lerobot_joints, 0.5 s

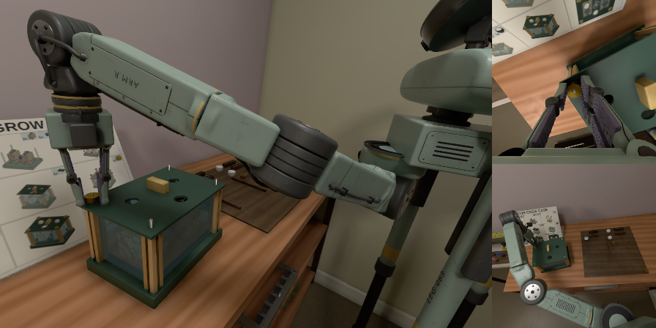R joints -60 109 81 55 79 108 36, 766 314 174, -1 0 -100, -57 -82 1, 22. Torso joints 614. Base. Camera 401 586 395, 27 -90 -34, -94 -32 11
{"j1.pos": -59.6, "j2.pos": 108.8, "j3.pos": 81.1, "j4.pos": 55.5, "j5.pos": 78.8, "j6.pos": 108.0, "j7.pos": 35.6, "grip.pos": 18, "t1.pos": 614.4, "forward.pos": 0.0, "left.pos": 0.0, "turn_left.pos": 0.0}

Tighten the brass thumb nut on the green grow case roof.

{"j1.pos": -59.5, "j2.pos": 107.6, "j3.pos": 78.7, "j4.pos": 55.6, "j5.pos": 80.9, "j6.pos": 109.0, "j7.pos": 95.4, "grip.pos": 14, "t1.pos": 614.4, "forward.pos": 0.0, "left.pos": 0.1, "turn_left.pos": 0.0}
